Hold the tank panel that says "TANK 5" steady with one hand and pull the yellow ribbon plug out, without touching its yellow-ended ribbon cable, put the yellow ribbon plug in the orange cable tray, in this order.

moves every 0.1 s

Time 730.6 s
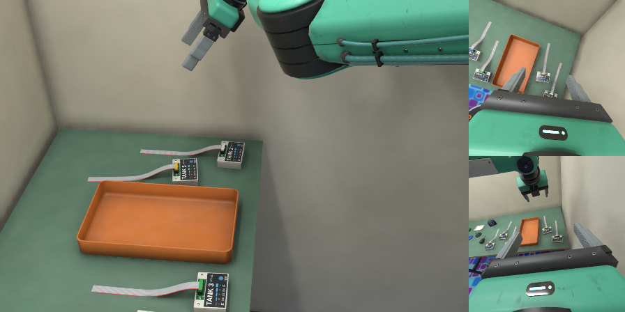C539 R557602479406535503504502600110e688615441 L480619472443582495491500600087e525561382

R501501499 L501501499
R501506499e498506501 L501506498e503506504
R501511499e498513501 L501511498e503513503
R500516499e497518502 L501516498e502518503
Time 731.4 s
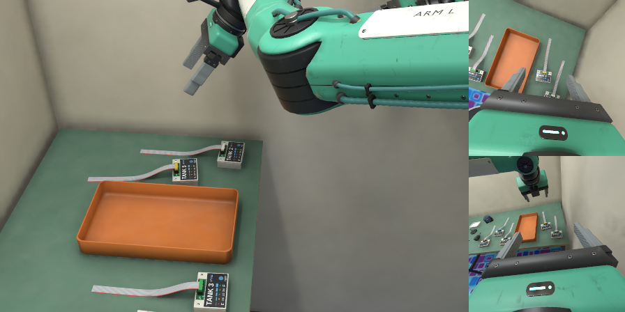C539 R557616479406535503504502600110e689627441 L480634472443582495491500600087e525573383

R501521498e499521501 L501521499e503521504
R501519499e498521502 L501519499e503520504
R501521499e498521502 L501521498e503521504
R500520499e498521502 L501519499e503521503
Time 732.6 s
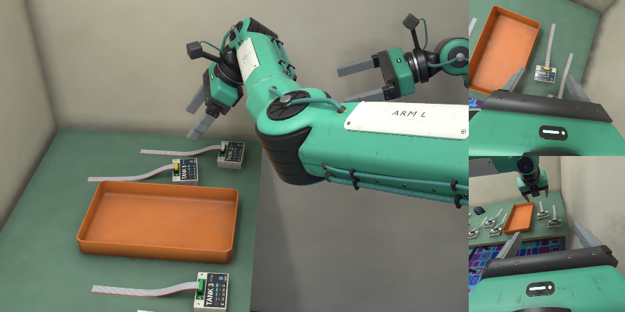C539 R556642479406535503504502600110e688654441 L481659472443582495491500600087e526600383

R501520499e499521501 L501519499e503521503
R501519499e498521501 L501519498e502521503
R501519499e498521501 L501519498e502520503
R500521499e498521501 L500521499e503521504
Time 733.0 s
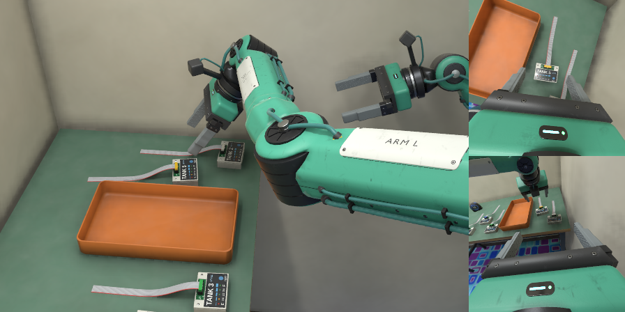C539 R557651479406535503504502600110e689663441 L481669471443582495491500600087e525609383

R500520499e498521502 L500520499e503521504
R500520499e498521502 L501520499e503521503
R501518499e498521502 L501518499e502520503
R501515499e497520502 L501514499e501519502
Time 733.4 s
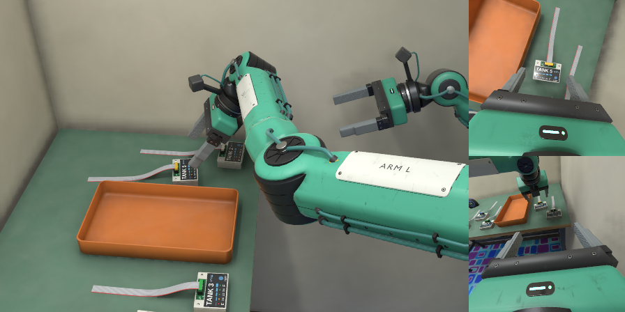C539 R557660479406535503504502600110e688672441 L481677472443582495491500600087e526618383

R501509499e497514502 L501508499e501513502
Re498506502 L501503499
hold
R501500499 L501500498
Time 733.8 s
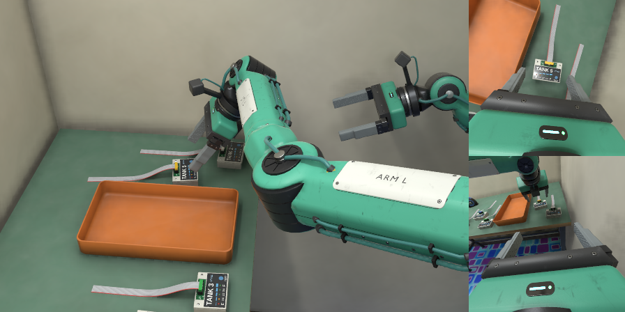C539 R557661479406535503504502600110e688675441 L481679472443582495491500600087e525621383

hold
hold
L492509500
L483518500
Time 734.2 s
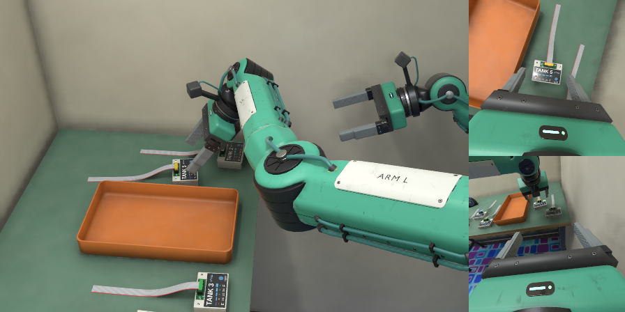C539 R557662479406535503504502600110e688675441 L478681472443582495491500600087e526621383

L479525499
L479526499
L483522498
L489515498
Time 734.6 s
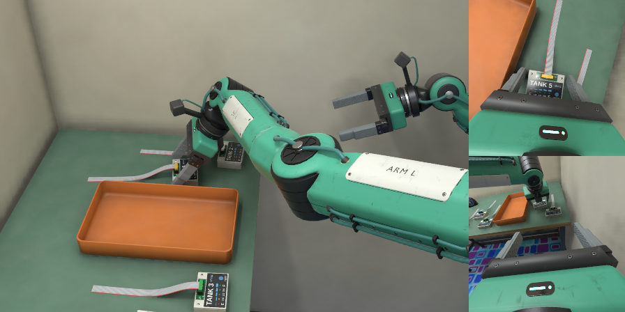C539 R557662479406535503504502600110e688675441 L470692472443582495491501600087e532622389

L495507498
L499501498
hold
L501499498500500501460
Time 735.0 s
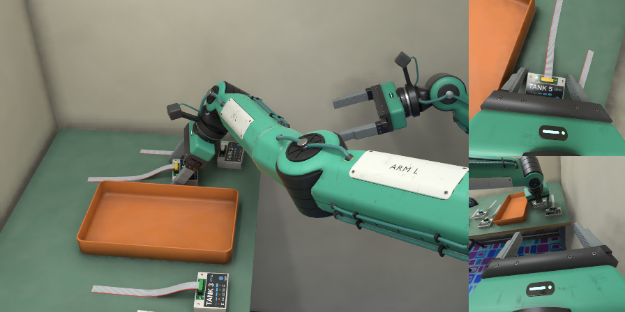C539 R557662479406535503504502600110e688675441 L469693472443582495491500600083e534622391

L501499498500500501460
L501499498500500500460
L501499498500500500490
R500499499 L501499498500500500490
L501499498500500500490
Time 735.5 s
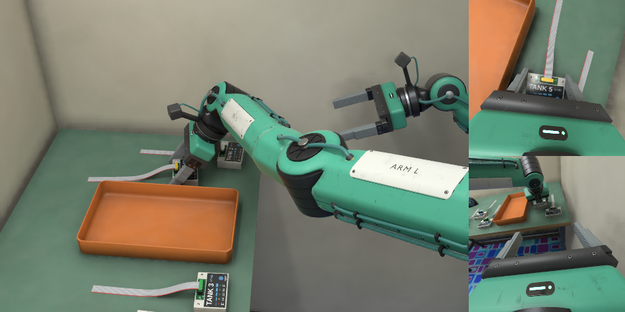C539 R557662479406535503504502600110e688675441 L469693472443582495491500600074e534622391

hold
hold
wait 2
R499492491 L501487498
R496485482501499499500 L501473498
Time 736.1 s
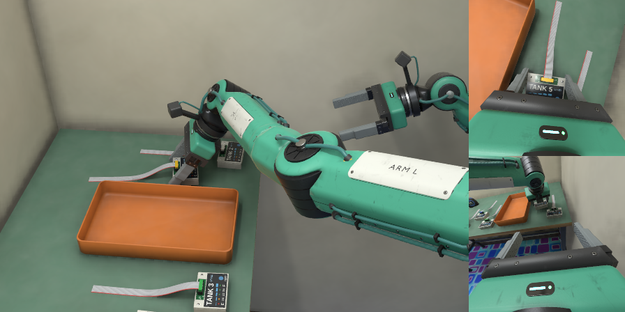C539 R556660477406535503504502600110e688676441 L469690472443582495492501600074e533622390

R493476472502498498500 L501458498
R492471467503497497484 L505451498501500498500
R489470470505497497500 L512449497503500496500
R486472476507497497500 L519451496505500494500e477487480
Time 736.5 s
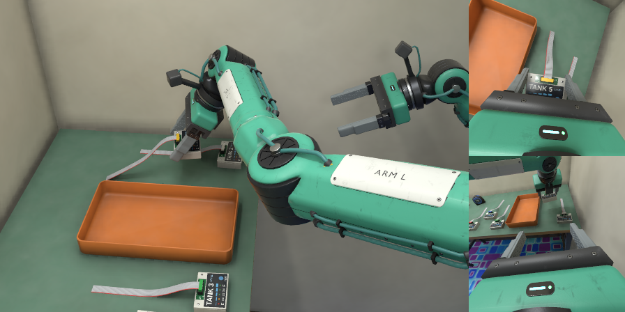C539 R553650467407538502501497600094e681675440 L471673471445583497492498600074e523618383

R482477485510496497500 L528458495507501491500e479491478
R479480493512495497500 L535461495509501488500
R478482499514494497500 L542466494510501487500
R479483501514494497500 L546472493509501488500
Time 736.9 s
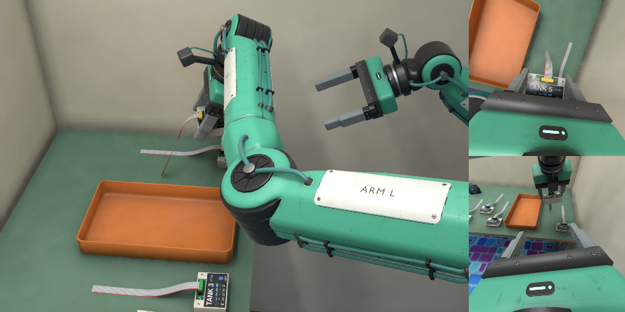C539 R543641463409542502492478597094e671670447 L487656469459591510492486599074e515616372

R483487502512495498500 L550480493509501488500
R489491501508497499500 L553485493509501487500
R495495500504499499500 L555489493509501487500
R499497499 L554490493509501488500
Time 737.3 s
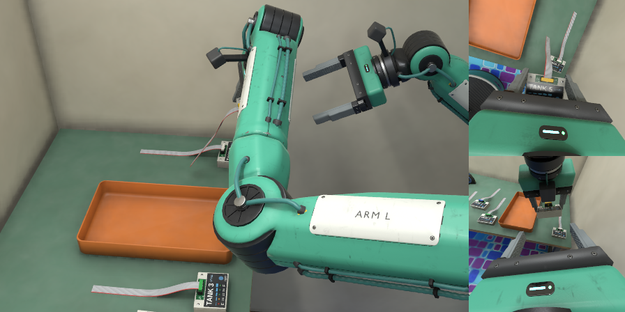C539 R538638464410544503488469594094e665666452 L508650466475594522490475596074e513621365

L544493494508500490500
L531495496505500493500
L517497498
hold
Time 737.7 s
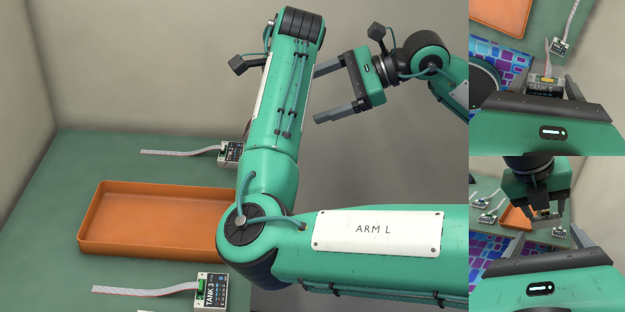C539 R539638464410544503488469594094e665666452 L519648465482594528488470595074e514626362

L502499500500500499500
hold
hold
hold
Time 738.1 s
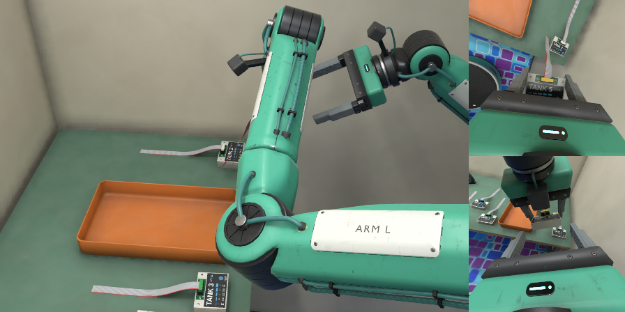C539 R539638464410544503488469594094e665666452 L519648465483594528488470595074e514626362

hold
L501499500
R502498499
L501499500
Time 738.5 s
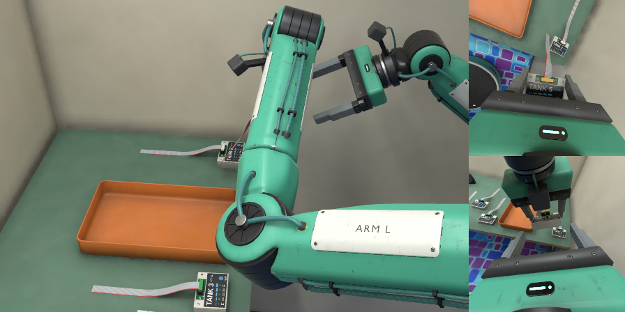C539 R539638464410544503488469594094e665666452 L519648465483594528488470595074e514626362

hold
hold
hold
R490504499
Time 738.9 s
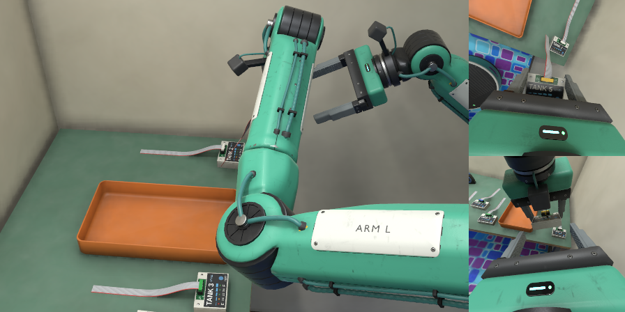C539 R539638464410544503488469594094e665666452 L519648465483594528488470595074e514626362

R480510499
R473514499
R474513499
R478511499e483497493
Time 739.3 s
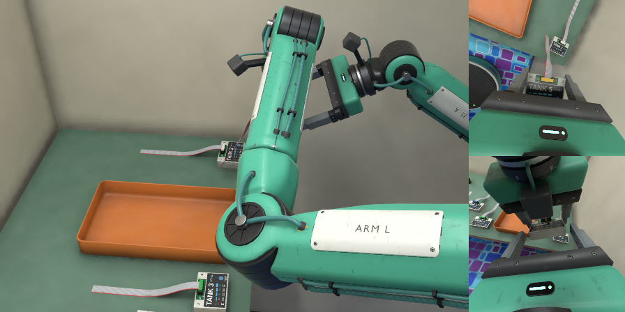C539 R529643464410544503488469594094e659665450 L519648465483594528488470595074e514626362

R484508500e486498495
R491503500e492498498
Re497499500
R501499499499500500500
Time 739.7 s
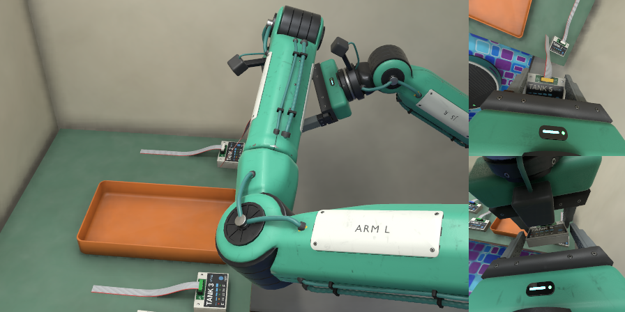C539 R524645464410544503488469594094e655664449 L519648465483594528488470595074e514626362

R502499499499499500460
R501499500500500500460
R501499500500500500460
R501499499500500500490
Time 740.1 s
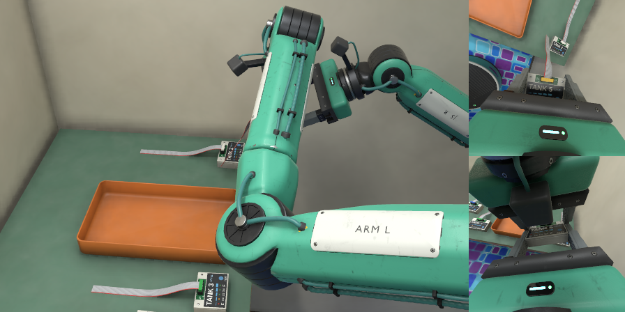C539 R524645464410544503488470594074e655664449 L519648465483594528488470595074e514626362

R502499499500500500490
R502499499500500500490
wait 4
L501499500501500500513
hold
hold
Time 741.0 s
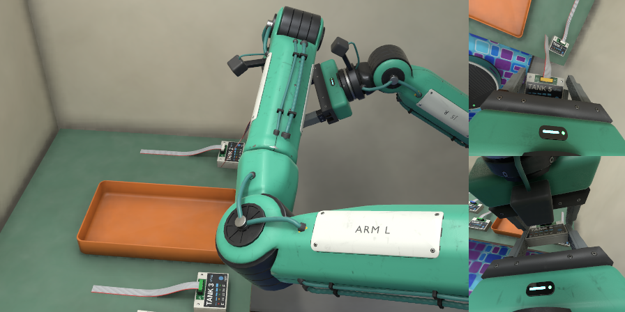C539 R524645464410544502488470594074e655664449 L519648465483594529488469594087e514626362

hold
L501497499500501498500
L500493498500502495500
L499490496501503491500
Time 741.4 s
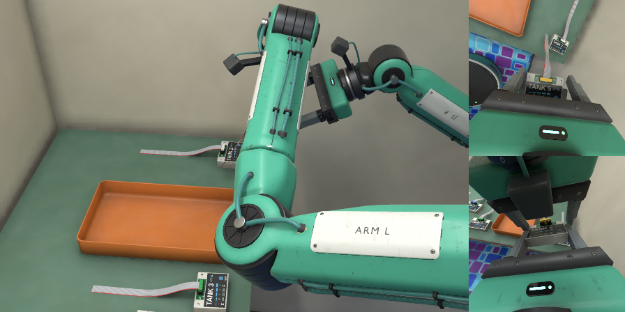C539 R524645464410544502488470595074e655664449 L519647465488595529489470595087e513626362

L499487495502503488500
L498487494502504486500
L498488495502504485500
L499490496502505484460
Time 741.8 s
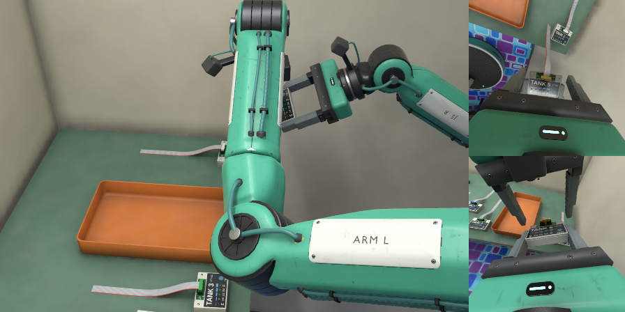C539 R524645464410544502488470595074e655664449 L517643463507595531488469594087e512626359

L501492498502505483460
L501494498502505483460
L501495498502505483500
L501495498502505486500
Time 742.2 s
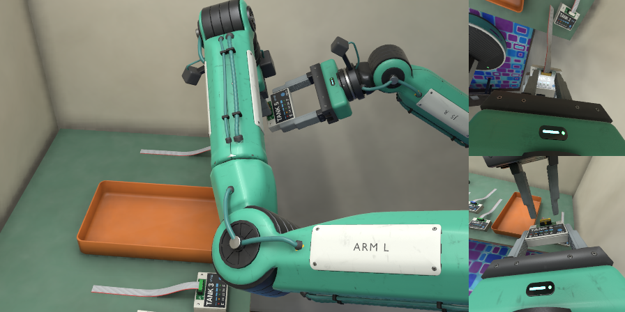C539 R524645464410544502488470595074e655664449 L517640462532589533488470595034e513627359

L501496499502504489500
L501497499501502493500
L501498499
hold
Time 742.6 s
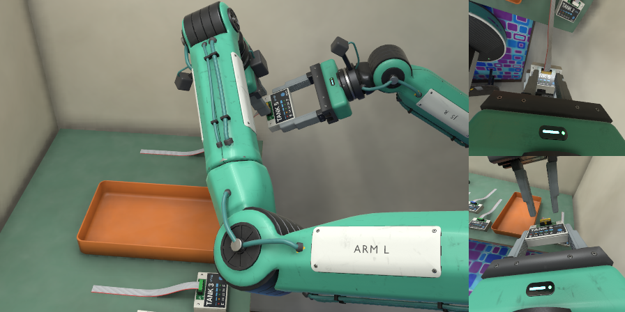C539 R524645464410544502488470595074e655664449 L517639462543584533488470595034e513628359

hold
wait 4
L503502500
L505505501
L506507502
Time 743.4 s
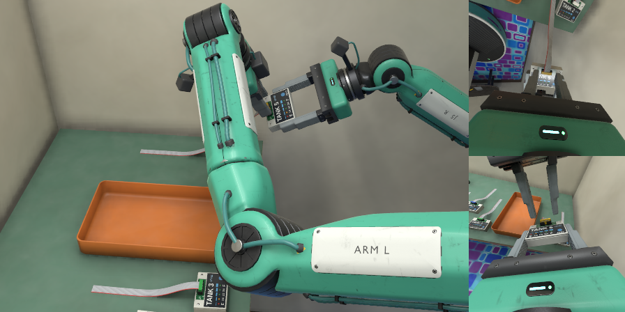C539 R524645464410544502488470595074e655664449 L518640462542584533488470594034e514628359

L506506502
L504504501
hold
hold
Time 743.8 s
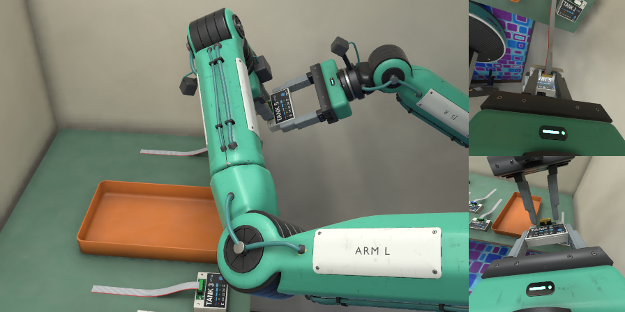C539 R524645464410544502488470595074e655664449 L519642463542585533488470594034e514629359

L502499499500500500489
hold
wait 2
L501499500
L502500500
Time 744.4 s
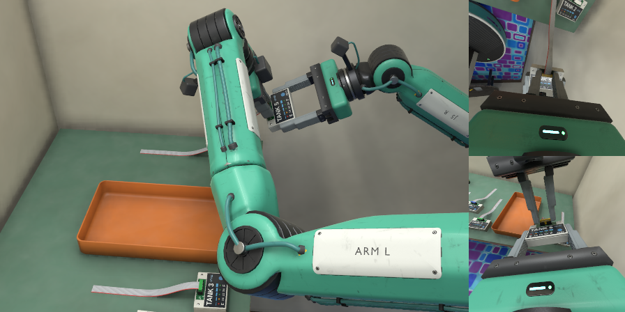C539 R524645464410544502488470594074e655664449 L519643463542584533488470594023e514629359

L502501501
L502501500500500500477
L502500500
hold
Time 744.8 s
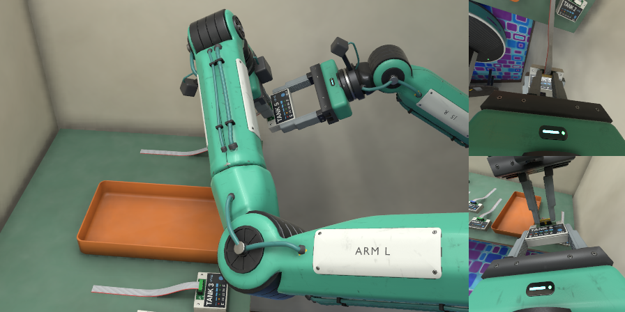C539 R524646464411545502488470595074e655664449 L519643463542584533487470594021e514629360

hold
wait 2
L501498499
L500496498
L499494497
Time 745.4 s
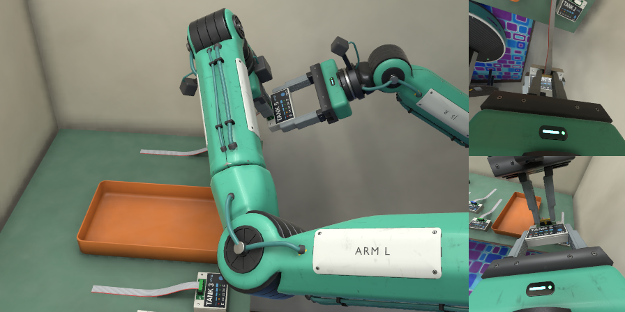C539 R524645463410544502487470595074e655664449 L519642463543584533487470594021e514629359

L499494497
L499494498
L499494498
L499494498
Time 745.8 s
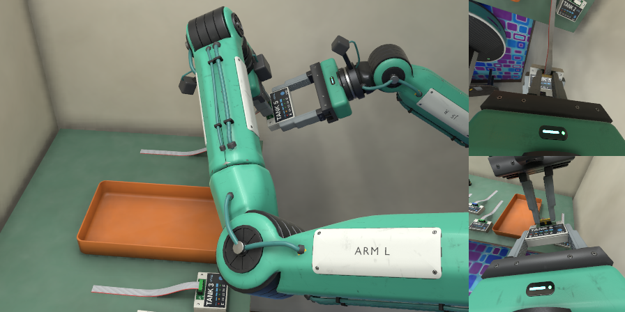C539 R524644463410543502487470594074e655664449 L518642462543584533487470594021e514629359

L498494498
L498494497
L498493497
L498493497
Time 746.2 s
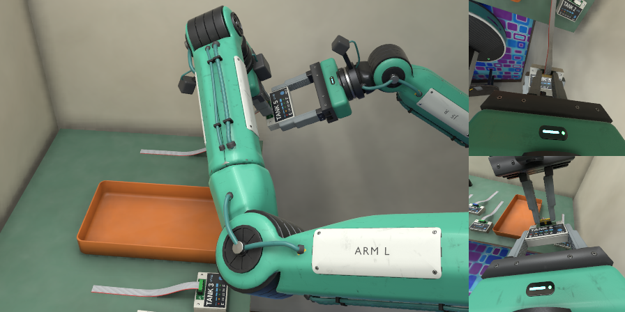C539 R523644463410543502487470594074e655664449 L518641462543584533487470595021e514629359

L497492497
hold
L497492497
L497492497
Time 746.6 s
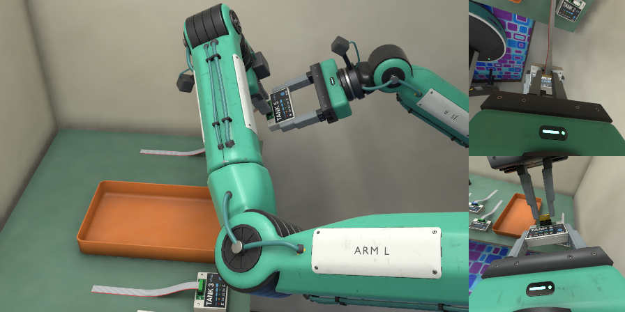C539 R524645464410544502488470594074e655664449 L517640461543584533487470594021e513628359

L499494498
L499493498
L498492497
L498492497
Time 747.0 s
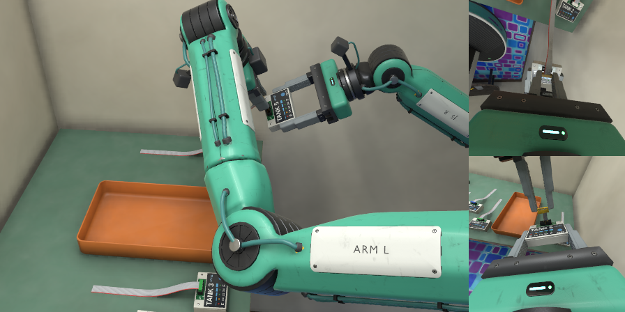C539 R524645464410544502488470595074e655664449 L516637461542584533487470594021e513627359

L499494497
hold
hold
hold
